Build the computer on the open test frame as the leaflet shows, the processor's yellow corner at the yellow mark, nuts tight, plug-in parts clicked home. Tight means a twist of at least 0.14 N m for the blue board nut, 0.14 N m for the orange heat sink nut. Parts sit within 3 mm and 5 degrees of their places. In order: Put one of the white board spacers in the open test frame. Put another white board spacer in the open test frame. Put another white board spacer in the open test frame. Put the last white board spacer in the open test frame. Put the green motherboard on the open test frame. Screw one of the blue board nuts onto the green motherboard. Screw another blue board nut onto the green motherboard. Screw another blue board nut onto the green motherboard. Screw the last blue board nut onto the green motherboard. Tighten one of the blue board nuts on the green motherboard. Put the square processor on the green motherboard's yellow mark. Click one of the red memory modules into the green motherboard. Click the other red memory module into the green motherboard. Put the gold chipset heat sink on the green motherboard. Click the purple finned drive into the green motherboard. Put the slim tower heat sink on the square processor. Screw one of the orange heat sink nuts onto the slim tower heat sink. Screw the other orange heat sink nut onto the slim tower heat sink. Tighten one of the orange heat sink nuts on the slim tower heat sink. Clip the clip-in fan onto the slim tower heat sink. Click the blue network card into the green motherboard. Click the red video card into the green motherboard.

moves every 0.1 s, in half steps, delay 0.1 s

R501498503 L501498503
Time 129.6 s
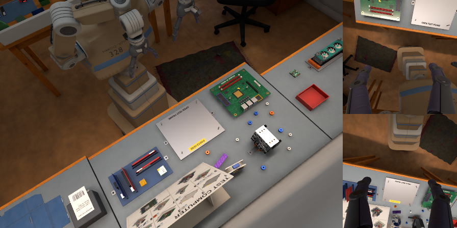C562 R451693416500600500572500569126t500426646i500574647e393628418 L498681455500600500428500430126t500575646i500426647e476623508

R498492503 L499492504e496494502
R498478503e508488496 L498480503e492476512
R499462504e514476497 L499462504e487458515
R501450506e517468504 L499450504e482450512
R501440503e513460513 L499442504e480448508
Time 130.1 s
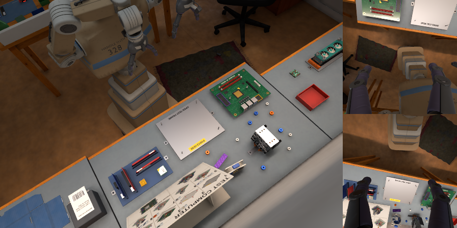C562 R450687416500600500572499569126t500426646i500574647e394625418 L498676455500600500428500430126t500575646i500426647e473618509

R501446503e508460513 L499446504e487452505
R501454503e504458505 L501452503e496456502
R501460503e501460498 L502458501e503458499
R501468503e501462488 L502468501e509460501
R501480503e501474488 Le511472502
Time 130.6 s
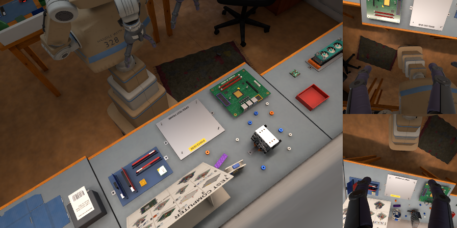C562 R451675416500600500572500570126t500426646i500574647e396614420 L498663455500600500428500430126t500575646i500426647e470605511

hold
hold
L499496504
hold
E500501
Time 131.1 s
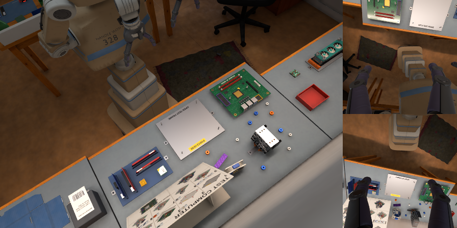C562 R451674416500600500572500569126t500426646i500574647e396611418 L498662455500600500428500430126t500575646i500426647e472602511

E506514
R501498503 E517541
E529570
E535586
E532579
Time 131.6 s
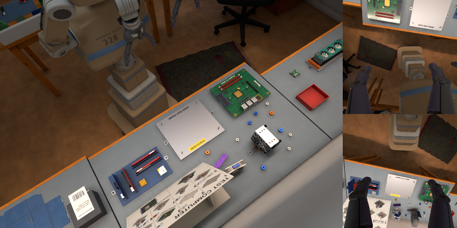C562 R451674416500600500572500569126t500426646i500574647e396611418 L498662455500600500428500430126t500575646i500426647e472601511

E522553
hold
hold
hold
hold
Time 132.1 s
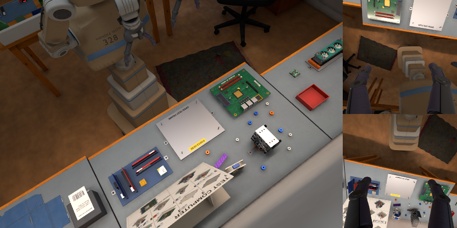C562 R451674416500600500572500569126t500426646i500574647e396611418 L498662455500600500428500430126t500575646i500426647e472601511

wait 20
R489506495500496500500t500506500i500493500 Lt500493500i500507500
R474518483500490500500t500512500i500488500e467494454 Lt500488500i500512500
R453534465500480500500t500511500i500489500e441490432 Lt500489500i500511500
R436548454500474500500t500509499i500490499e424490423 Lt500491500i500511500
R423556447500470500500t500507500i500489500e422502419 Lt500493500i500511500
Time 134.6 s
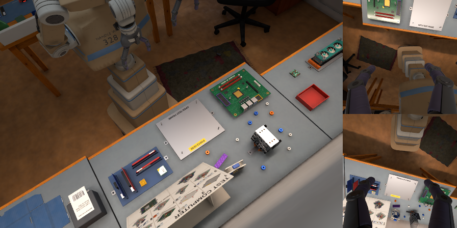C562 R445678412500600500566500575110t500436646i500563647e389610410 L498662455500600500428500430110t500564646i500437647e471602511

R419558446500468500500t500506500i500489500 Lt500495500i500511500
R417560445499468501500t500506500i500488500 Lt500495500i500511500
R417560445499468501500t500506500i500489498 Lt500494500i500511498
R416560443499468501500t500507500i500489493 Lt500493500i500511494
R417560442499468501500t500508500i500488487 Lt500492499i500512488
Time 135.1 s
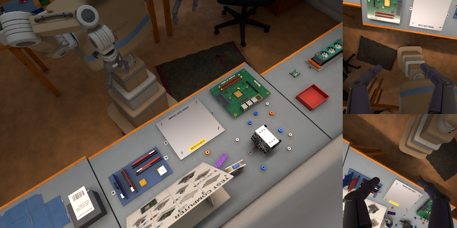C562 R424694396500600500542500591083t500446646i500546646e369614389 L498662455500600500428500430085t500554646i500453647e472602511

R419560443499468501500t500508498i500488486 Lt500492498i500512486
R419562443499466501500t500508495i500489490 Lt500492495i500511489
R421558446499468501500t500508492i500496496 Lt500492492i500510494
R429552450499472501500t500509489i500497499 Lt500491489i500510498
R446538464499480501500t500511489i500498500 Lt500488489i500505500
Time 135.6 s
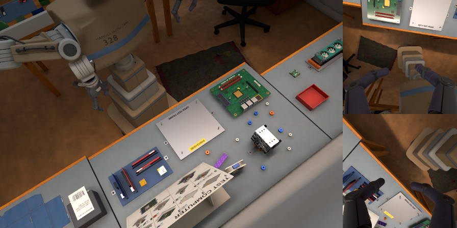C562 R403711380500600500513500599053t500459641i500529631e350625377 L498662455500600500428500430053t500541641i500472631e472602512

R461524477499486501500t500510492e467520491 Lt500490492i500505500
R484510490t500506500i500494498 Lt500493496
R496500499t500509501i500480491 Lt500495499
Rt500496501i500501500 Lt500495500
Rt500499497i500506502 Lt500494500
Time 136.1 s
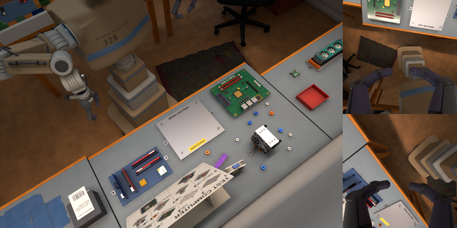C562 R394717374500600500502500600032t500473633i500521628e343630374 L498662455500600500428500430032t500527630i500479630e472601512

Lt500493498i500506498
Lt500497500i500501500
R501496504 L500498506t500496498i500510496
R502494507 Lt500501501i500497501
L500498506
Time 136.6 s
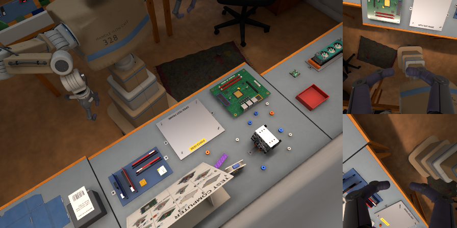C562 R394717374500600500503500600038t500472630i500527630e343630374 L498662455500600500428500430020t500520629i500483629e472601512

L500498506
hold
hold
B501501499
R500498503 B505503494
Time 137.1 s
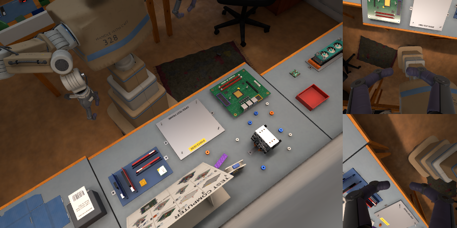C562 R394717375500600500503500600038t500472630i500527630e343630374 L498662456500600500428500430025t500521630i500479630e472601512

B512506486
R504498501500498500500 B519509478
R510498501 B526512471
B531515466
B536517460
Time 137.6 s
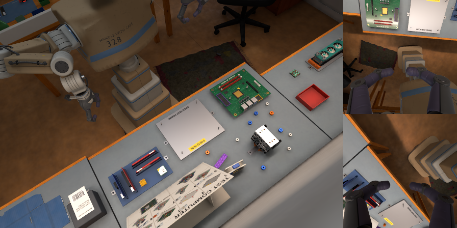C562 R396717372500600500509500600038t500472630i500527630e345629375 L506662446500600500423500436025t500521630i500479630e482601505

L488494498 B540518454
B544519449
B547520447
B548520447
B549521445
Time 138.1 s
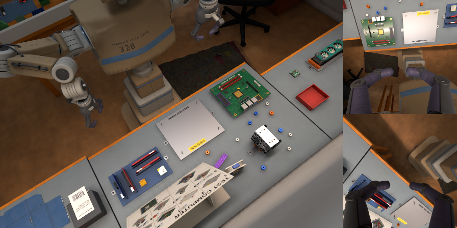C562 R397717364500600500526500596038t500472630i500527630e347630377 L519662418500600500413500450025t500521630i500479630e504601481

B547521446
B544520450
B543519451
B540518455
B534516461
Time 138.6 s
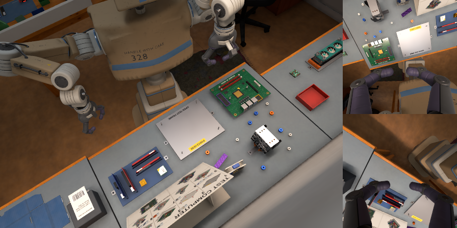C562 R398717357500600500544500590038t500472630i500527630e351630378 L527662386500600500405500468025t500521630i500479630e525601451

B528513468
B523510475
B517508481
B509505489
hold
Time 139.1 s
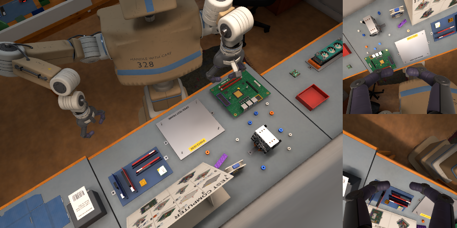C562 R398717352500600500553500585038t500472630i500527630e353630379 L529662368500600500403500477025t500521630i500479630e534601432

hold
hold
hold
hold
hold
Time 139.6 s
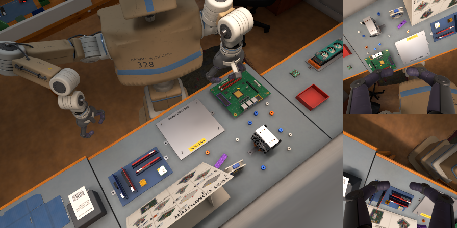C562 R398717352500600500553500585038t500472630i500527630e353630379 L529662368500600500403500477025t500521630i500479630e535601430

hold
hold
L515510499500492500500
L532524495502480500500
L556544488503462503500e547522456
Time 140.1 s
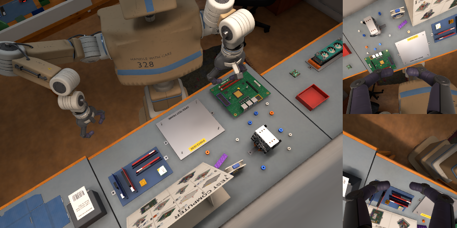C562 R398717352500600500553500585038t500472630i500527630e353630379 L531663368500600501404500473025t500521630i500479630e536601430

L573558484505446503500e564532447
L585570481507432504500e572540447
L587570481505424503500e570544455
L586570483505418505500
L588572484505416505500
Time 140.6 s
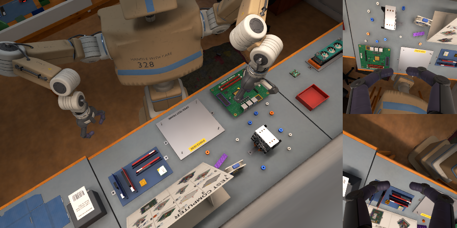C562 R398717352500600500553500585038t500472630i500527630e353630379 L551680362494600505433500426025t500521630i500479630e552610419

L588572482503416507500
L587572481503418507500
L588572482500416508500
L584570483498416508500
L584570483498416508500
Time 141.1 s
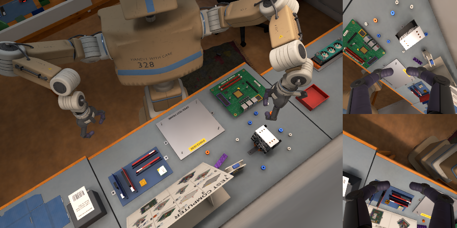C562 R398717352500600500553500585038t500472630i500527630e353630379 L574700357484599500504500400025t500521630i500479630e572625413

L584570483496416507500
L585570481495416505500
L585570481493416504500
L582570482493416504500
L582572482491416504500
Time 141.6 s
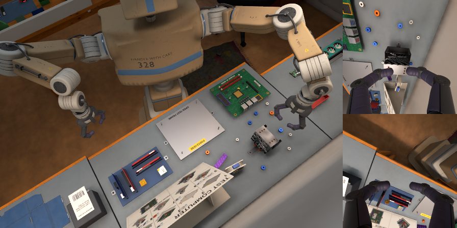C562 R398717352500600500553500585038t500472630i500527630e353630379 L597720351484597484573501432025t500521630i500479630e586643414

L579568479489418504500
L577572477489416502500
L566576474490418500500
L552584469488420497500
L524584467490436498500
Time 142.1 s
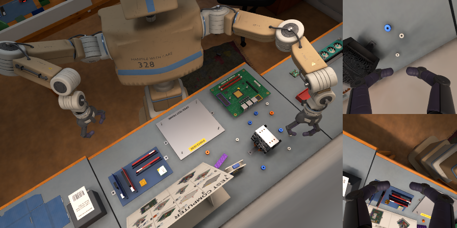C562 R398717352500600500553500585038t500472630i500527630e353630379 L617741345500595470600501501025t500521630i500479630e592660415

L498580467492454498500
L480562471494472499500
L476536480497488497500
L482518490
hold
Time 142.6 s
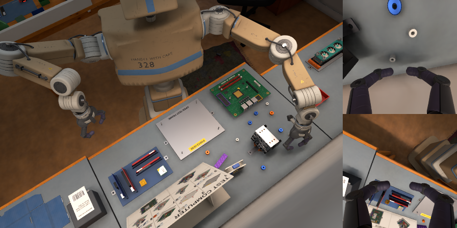C562 R398717352500600500553500585038t500472630i500527630e353630379 L617757338511594468595500532025t500521630i500479630e589672409

hold
hold
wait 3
R496498501 L494494501
hold
hold
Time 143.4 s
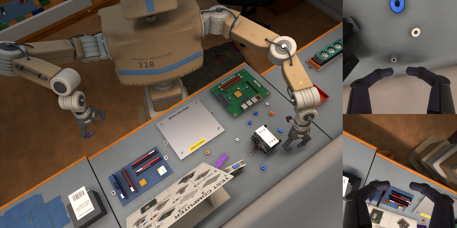C562 R398717352500600500553500585038t500472630i500527630e353630379 L617758338511594468595500532025t500521630i500479630e589673409

L497496503
R499498504
hold
L502488509
L510476517504498501500
L516466537507494504500
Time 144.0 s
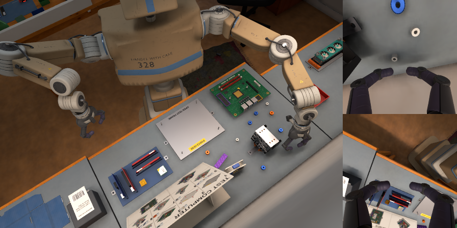C562 R398717352500600500553500585038t500472630i500527630e353630379 L617756338511594468595500532025t500521630i500479630e590672409

L514460563511490505500
L502468589515488506500
L484484605517488506500e539476562
L469502614517488508500e539486573
L460512618517486508500
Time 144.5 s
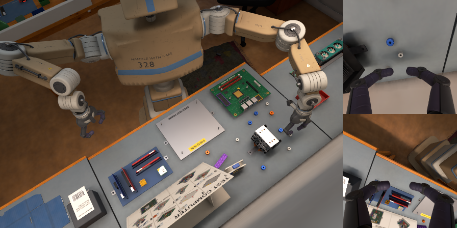C562 R398717352500600500553500585038t500472630i500527630e353630379 L617750358509597480591500540025t500521630i500479630e597666421

R498500501 L456518617517486508500
L455518613516488510500
L456520611516488510500
L459518605516488510500
L465516590514490509500
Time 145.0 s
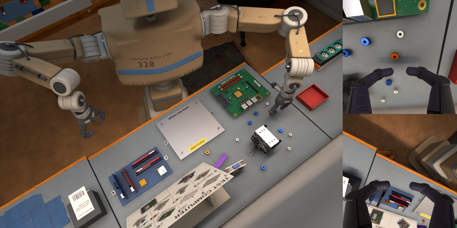C562 R398717352500600500553500585038t500472630i500527630e353630379 L606755388504600494586500551025t500521630i500479630e604667441

L475510564511492507500
L484504535
L492500515
hold
hold
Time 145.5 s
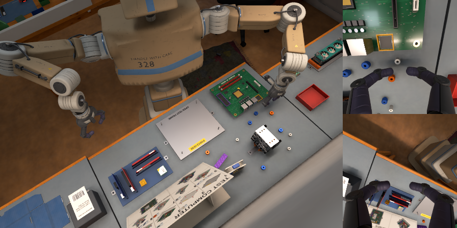C562 R398717352500600500553500585038t500472630i500527630e353630379 L602757400500600499584500555025t500521630i500479630e605669449

hold
L493500504
L488504506
L486512507
L486518509
L488524507
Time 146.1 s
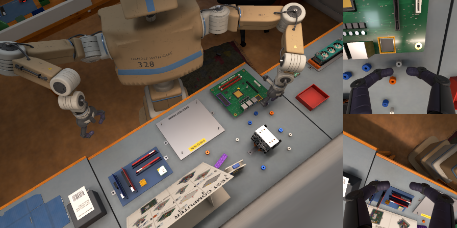C562 R398717352500600500553500585038t500472630i500527630e353630379 L600759400500600500584500555025t500521630i500479630e605670449

L493524504
L498518501
L500510500
L498504501500500500500
hold
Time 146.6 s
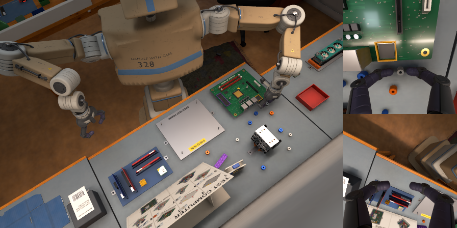C562 R398717352500600500553500585038t500472630i500527630e353630379 L599765401500600500584500555025t500521630i500479630e605671448

hold
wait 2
L500498502
L500502502
L500504502
L498502500
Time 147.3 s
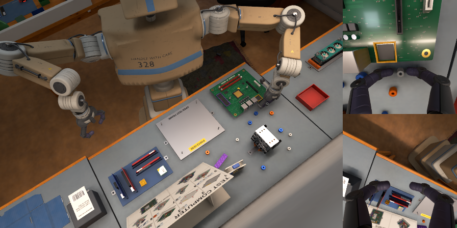C562 R398717352500600500553500585038t500472630i500527630e353630379 L599766401500600500584500555025t500521630i500479630e605672448

L498502501
L498496501
L500496502i500500501
hold
hold
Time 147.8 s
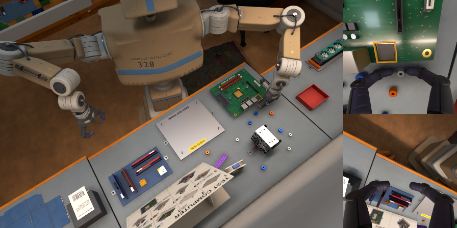C562 R398717352500600500553500585038t500472630i500527630e353630379 L599766401500600500584500555025t500521630i500479630e605672448

hold
hold
L498496501
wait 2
L498496501t500495500i500505500
hold
Li500505500
Lt500497500i500505500
Li500505500
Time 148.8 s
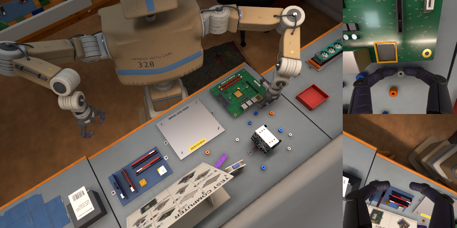C562 R398717352500600500553500585038t500472630i500527630e353630379 L599766401500600500584500555016t500516630i500484631e605672448

Lt500497500i500505500
Lt500497500i500506500
Lt500500499i500502498
Lt500497498i500505497
Li500504497
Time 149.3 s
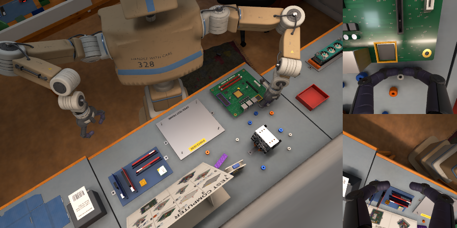C562 R398717352500600500553500585038t500472630i500527630e353630379 L599766401500600500584500555006t500513630i500490631e605672448

Lt500497499i500505498
Lt500496501i500503502
Li500502502
Lt500496501
Lt500496500
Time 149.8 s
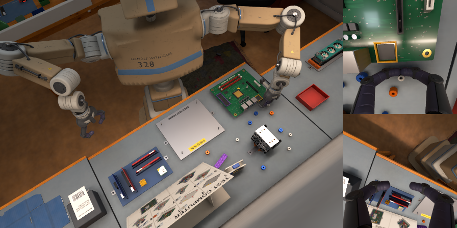C562 R398717352500600500553500585038t500472630i500527630e353630379 L599766401500600500584500555000t500509630i500495630e605672448

Lt500499499i500503499
Lt500497497i500507496
Lt500495496i500510494
Li500509495
Lt500495497i500508496
Lt500500498i500501497
Lt500508500i500490500
Lt500514502i500483501
Lt500512501
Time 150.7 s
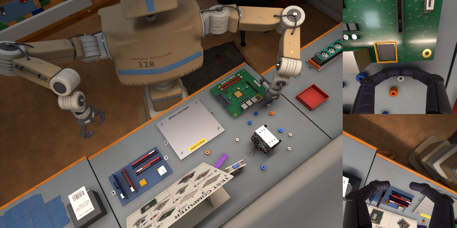C562 R398717352500600500553500585038t500472630i500527630e353630379 L599766401500600500584500555004t500512629i500492629e605672448

Li500490501
hold
hold
Lt500499500i500500499
Lt500499500i500501500
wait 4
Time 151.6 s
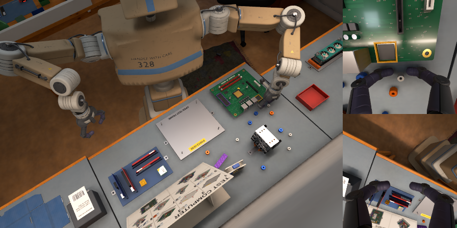C562 R398717352500600500553500585038t500472630i500527630e353630379 L599766401500600500584500555025t500521630i500480631e605672448

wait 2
L500496502
L500490502
L500482502
L498472501
L498464501
L498468501
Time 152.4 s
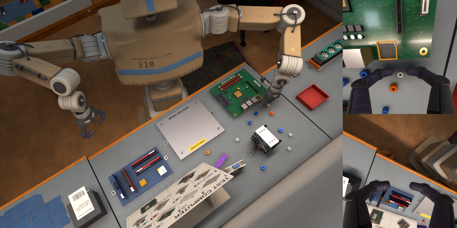C562 R398717352500600500553500585038t500472630i500527630e353630379 L599762401500600500584500555025t500521630i500480631e605671449

L498478501
L498486501
hold
hold
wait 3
L501496486496506499500
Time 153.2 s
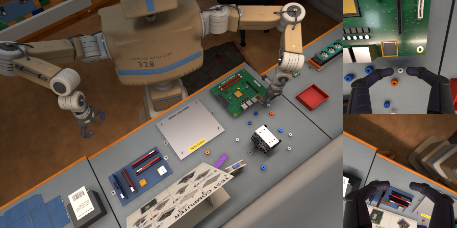C562 R398717352500600500553500585038t500472630i500527630e353630379 L599758401500600500584500555025t500521630i500480631e605670450

L506494466493512496500
L512492441486522491500
L515490417478530489500
L516488405474534490500
L520486398472538489500
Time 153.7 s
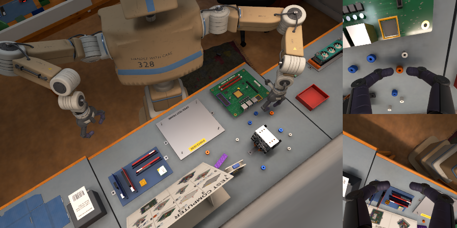C562 R398717352500600500553500585038t500472630i500527630e353630379 L601757389504599490591500542025t500521630i500480631e605670445

L521486392469540491500
L523488392467540492500e495500470
L523490394466540494500
L523490394466538496500
L521500400467536501500
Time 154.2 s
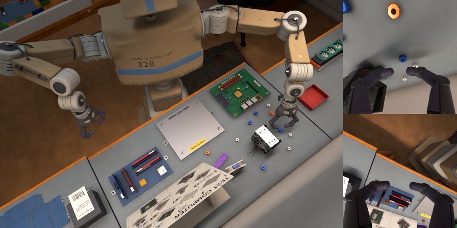C562 R398717352500600500553500585038t500472630i500527630e353630378 L607755360502593463600500507025t500521630i500480631e603670437

L520508412471534501500
L515512436477528501500
L509512461484518500500
L504506484
hold
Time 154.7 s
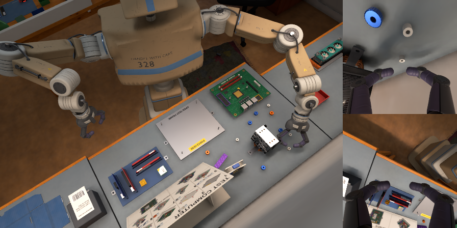C562 R398717352500600500553500585038t500472630i500527630e353630379 L612757339489583445598500480025t500521630i500480631e599676426

hold
hold
hold
L500506502
L500516502
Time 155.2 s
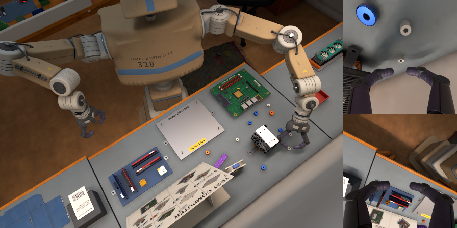C562 R398717352500600500553500585038t500472630i500527630e353630379 L612758339489582444598500480025t500521630i500480631e599677426

L500526502
L500528502
L498522501
L498514501
hold
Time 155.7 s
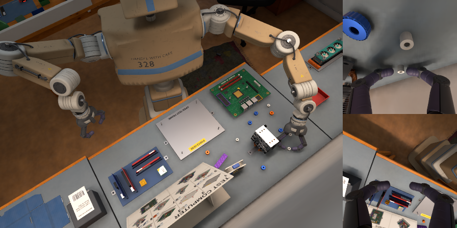C562 R398717352500600500553500585038t500472630i500527630e353630379 L612765339489582444598500480025t500521630i500480631e598680424

hold
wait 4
L499496504
L499496506
hold
hold
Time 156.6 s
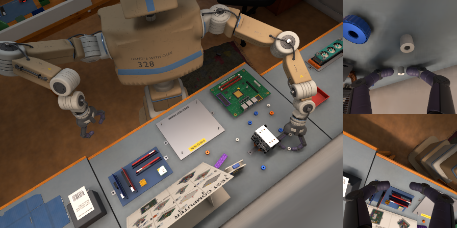C562 R398717352500600500553500585038t500472630i500527630e353630379 L612765339489582444598500480025t500521630i500480631e598681424

L500496502500502502500
hold
L498498501500500500500
hold
hold
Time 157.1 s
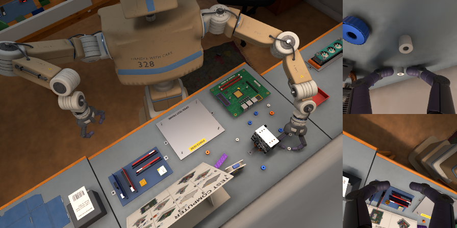C562 R398717352500600500553500585038t500472630i500527630e353630379 L612765339488582444598500480024t500521630i500480631e597681424

Lt500496500i500505500
hold
Lt500496500i500505500
Lt500497500i500505500
Lt500497500i500505500
